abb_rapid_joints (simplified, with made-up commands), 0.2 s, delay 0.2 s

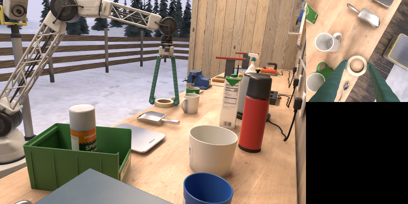R joints -35 29 74 0 77 102, 793 521 24, 0 0 -100, -92 -39 0, 110. Torso joints 169. Camera 1369 -593 385, -48 83 -28, 86 51 3
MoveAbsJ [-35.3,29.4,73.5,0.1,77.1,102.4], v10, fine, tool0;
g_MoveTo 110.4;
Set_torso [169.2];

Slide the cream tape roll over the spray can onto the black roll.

MoveAbsJ [-35.2,29.2,71.9,0.1,78.9,102.3], v40, fine, tool0;
g_MoveTo 96.9;
